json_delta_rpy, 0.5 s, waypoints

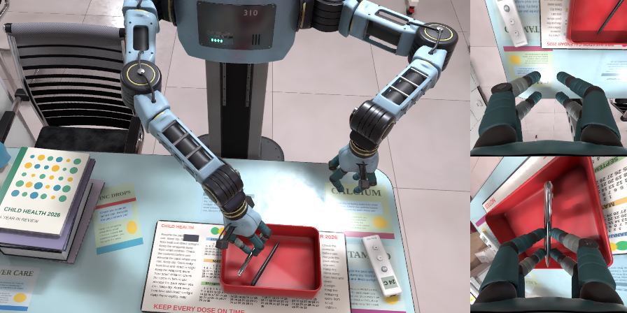R 603 74 86, 16 35 -92, -39 -83 -39, 5, tips 19 -11 130, 19 10 131, -19 9 130, -19 -12 130. L 478 291 193, 0 0 -100, -1 -100 0, 23, tips 19 20 131, 19 -19 131, -19 -19 131, -19 20 131. Camera 1084 36 1111, -59 -2 -81, -5 100 2

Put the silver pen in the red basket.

{"right": {"position": {"x": -0.2, "y": 10.6, "z": -57.2}, "rotation": {"roll": 1.6, "pitch": -0.9, "yaw": -1.6}, "grip": 0.00, "thumb": {"thumb_x": 0.0, "thumb_y": 9.0, "thumb_z": -3.9}, "index": {"index_x": 0.0, "index_y": -15.3, "index_z": -7.7}, "middle": {"middle_x": 0.0, "middle_y": -14.7, "middle_z": -7.0}, "ring": {"ring_x": 0.0, "ring_y": 14.1, "ring_z": -6.1}}, "left": {"position": {"x": 0.1, "y": -0.2, "z": -0.1}, "thumb": {"thumb_x": 0.0, "thumb_y": -0.1, "thumb_z": 0.0}, "index": {"index_x": 0.0, "index_y": -0.1, "index_z": -0.3}, "middle": {"middle_x": 0.0, "middle_y": -0.1, "middle_z": -0.3}, "ring": {"ring_x": 0.0, "ring_y": -0.1, "ring_z": 0.0}}}
